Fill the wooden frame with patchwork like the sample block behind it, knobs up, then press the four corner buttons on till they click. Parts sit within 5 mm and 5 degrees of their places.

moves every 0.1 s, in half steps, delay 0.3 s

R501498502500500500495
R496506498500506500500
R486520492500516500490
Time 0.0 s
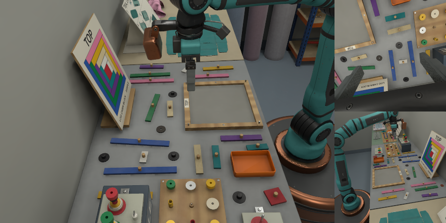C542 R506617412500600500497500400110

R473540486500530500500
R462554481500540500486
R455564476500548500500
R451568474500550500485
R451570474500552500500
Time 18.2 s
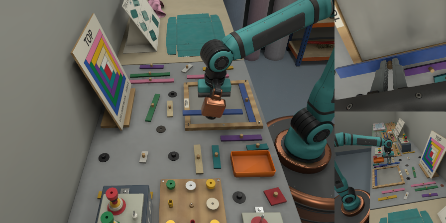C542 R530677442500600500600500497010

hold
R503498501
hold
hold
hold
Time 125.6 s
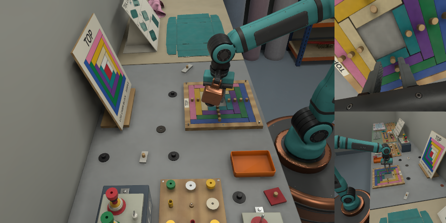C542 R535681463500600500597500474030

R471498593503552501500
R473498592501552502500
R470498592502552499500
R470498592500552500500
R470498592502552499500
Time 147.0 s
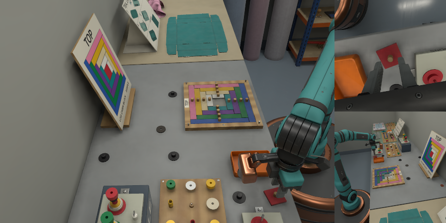C542 R566685361500600500505500400030

R501498502
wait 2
R502510503
R502524503
R502532503
R502534503
R501526502
R501516502
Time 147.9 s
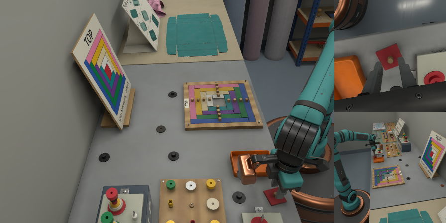C542 R566687361500600500505500400030

R501508502
hold
hold
R503498501498500501470
hold
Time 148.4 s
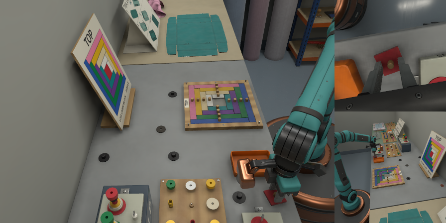C542 R566692361500600500505500400030

hold
hold
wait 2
R500468504
R499438510
R495406529500502500500
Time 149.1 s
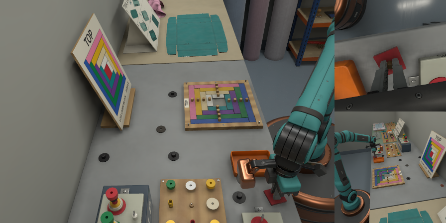C542 R566692361500600500505500400010

R488398557500504500500
R479414588500506500500
R473442616500508500500
R469468632501508502500
R467486640503508501500
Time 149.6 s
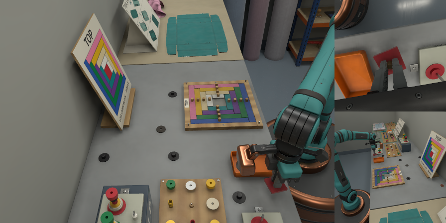C542 R565680366500600500503500400010

R466496646503508501500
R466498646503510501500
R466498646501510502500
R466498646501510502500
R466498646501510502500
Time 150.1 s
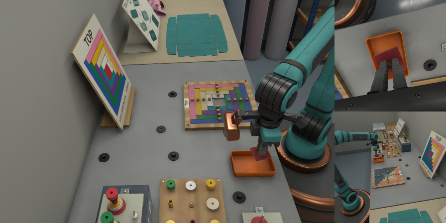C542 R559674388500600500499500400010

R466500646503510501500
R466500646503508501500
R466498646503508501500
R466498646501508502500
R466498646501510502500
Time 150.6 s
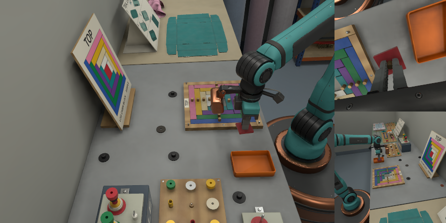C542 R552674419500600499491499400010

R464500647503510501500
R463500645503510501500
R465506644503510501500
R467518636503508501500
R475540607503506501500
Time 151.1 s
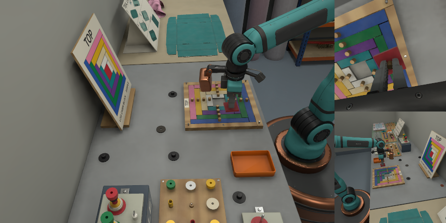C542 R545674447500600499485499401010

R483558574503504501500
R490552541
hold
hold
R501502502500500500500
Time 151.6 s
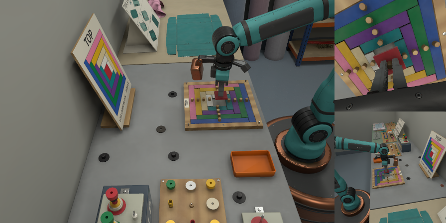C542 R539680469500600500480500402010

hold
hold
hold
hold
R502498499
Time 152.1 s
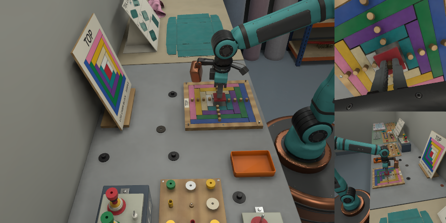C542 R539683471500600500480500402010

hold
hold
R502520496
R502540496
R502544496
R502534499
R502518499
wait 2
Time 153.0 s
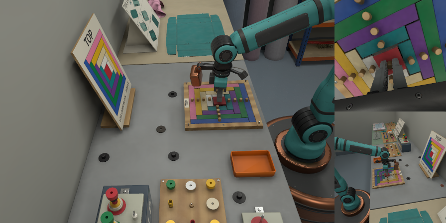C542 R539689470500600500480500402010

hold
hold
R503498501500500500520
hold
hold
hold
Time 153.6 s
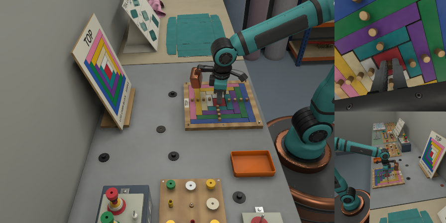C542 R539690470500600500480500402010

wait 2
R502466496500500500505
R502436487500498500500
R501416457500492500500
R503418421500484500500
R502444386500476500500
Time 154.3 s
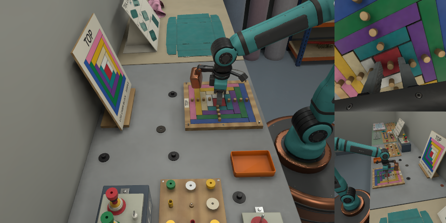C542 R539690470500600500480500402035

R503468361500472500500
R503488350498468501500
R503496345498468501500
R503500345497468499500
R504498344497468499500
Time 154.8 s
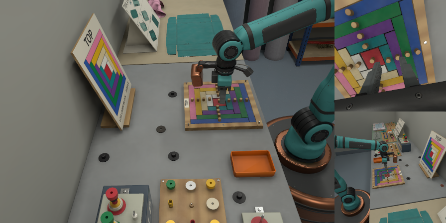C542 R539677455500600501490501400035

R503500342497468499500
R503500342497468499500
R503500342498468501500
R504500344500468500500
R504500344500468500500
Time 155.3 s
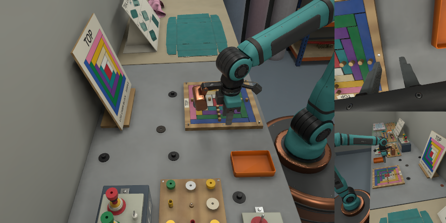C542 R539676425500600501512501401035

R503500345499468498500
R502500344497468499500
R502500344497468499500
R504510347497468499500
R505524356497470499500
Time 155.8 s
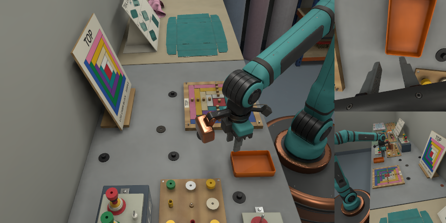C542 R539677395500600501533501406035

R503548387497476499500
R502566423498484501500
R502556461
R501534483
hold
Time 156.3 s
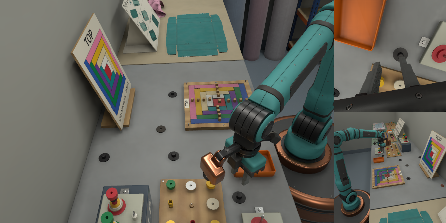C542 R539680366500600501552501414035

hold
R501500502
hold
hold
hold
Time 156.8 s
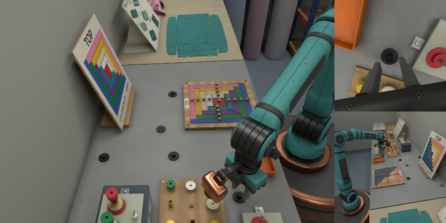C542 R539687361499600500555501416035

hold
R502496503
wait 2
R500510504
R500524504
R500534504
R502532503
R502524503
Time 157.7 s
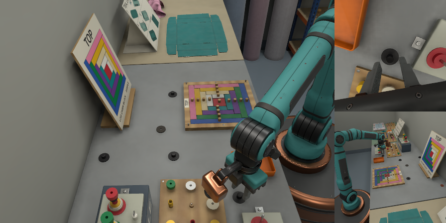C542 R539687361499600500555500416035

R502516503
hold
hold
hold
R503498501500500500465
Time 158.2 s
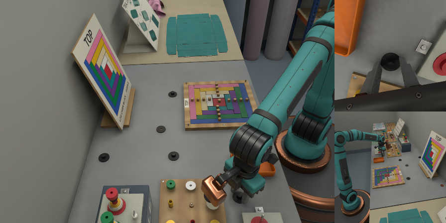C542 R539693362500600500555500416035

hold
hold
hold
hold
hold
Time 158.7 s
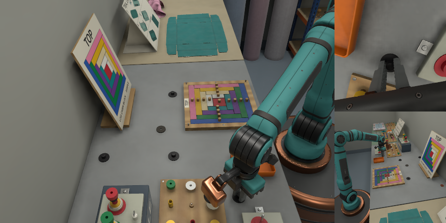C542 R539694362500600500555500416015

R502466503
R504436510
R513404529
R526396557
R540416591
R551442617
R558472631
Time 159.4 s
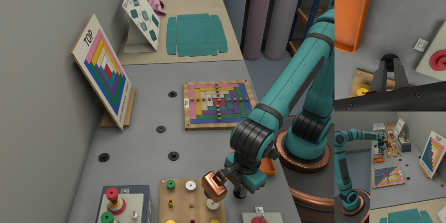C542 R540687363500600500555500416014

R562488638
R563496640
R561496641
R561498641
R561498641
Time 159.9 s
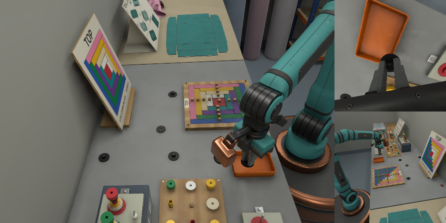C542 R549676383500600500555500416014

R561498641
R563498640
R563502640
R560512635
R548536607
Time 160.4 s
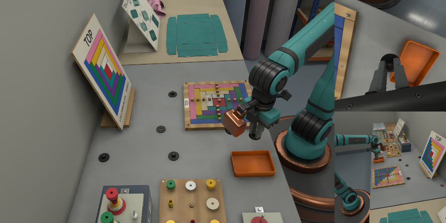C542 R561676411500600500555500416014

R533554576
R518550541
hold
hold
hold
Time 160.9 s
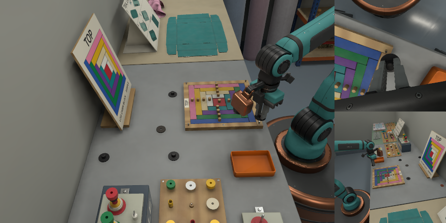C542 R571680434500600500555500416014

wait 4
R502500499
hold
hold
R502508496
R502516496
R502522496
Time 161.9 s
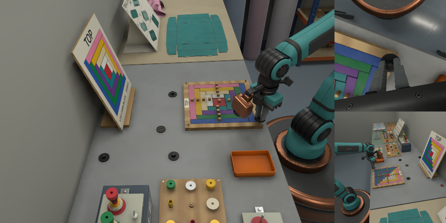C542 R572684436500600500555500416014

R502522499
R502520499
R502516499
R502512499
hold
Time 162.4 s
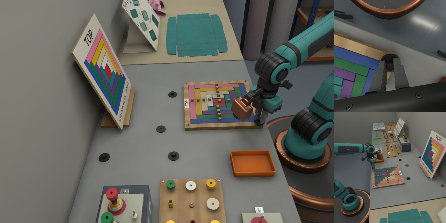C542 R572688436500600500555501416014

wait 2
R502508499
R502516499
R502522499
R502528499
R502534499
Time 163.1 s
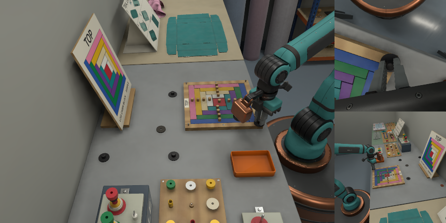C542 R572689436499600500555500416014

R502538499
hold
R502534499
R502524499
R502512499
R502502499
R502496499
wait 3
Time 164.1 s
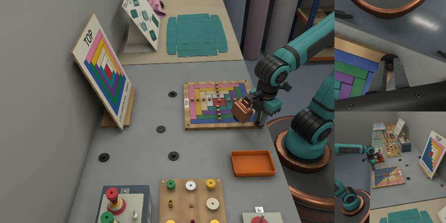C542 R572690436499600500555500416014

R502494499500500500520
hold
hold
R502498499
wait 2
R497466499
R487438494
R455424481
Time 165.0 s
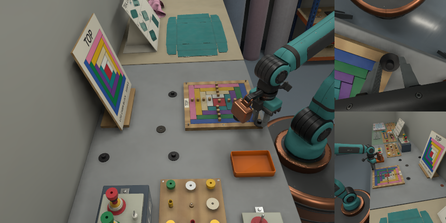C542 R572690436500600500555500416034

R418434466
R383458452
R365478445
R357492440
R355498441500500500500
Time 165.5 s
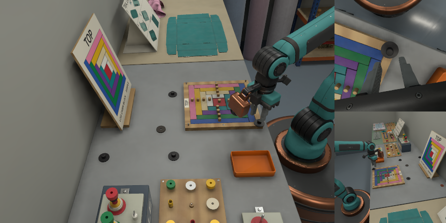C542 R569681434499600500555500416034

R355500441
R355500441
R357498440
R355498441
R356498443
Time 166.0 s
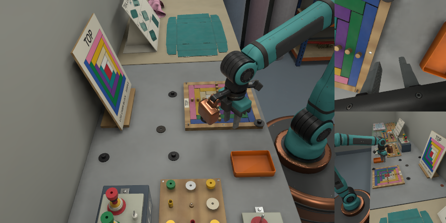C542 R539678423500600500555500416034

R356500443
R358506442
R365516445
R392540459
R427558473
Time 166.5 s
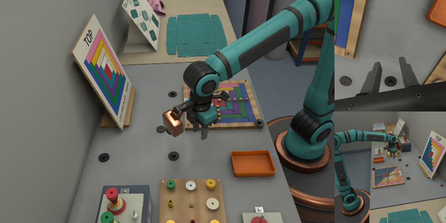C542 R511678411500600500555500416034

R461552487
hold
hold
hold
hold
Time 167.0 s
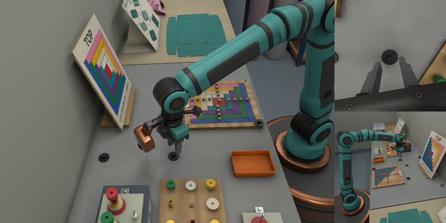C542 R491685403500600500555500416034

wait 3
R502496503
hold
hold
R502510503
R502524503
R502534503
R502534503
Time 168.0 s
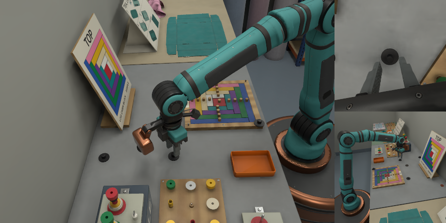C542 R490687403500600500555500416034

R502524503
R502516503
R501508502
hold
hold
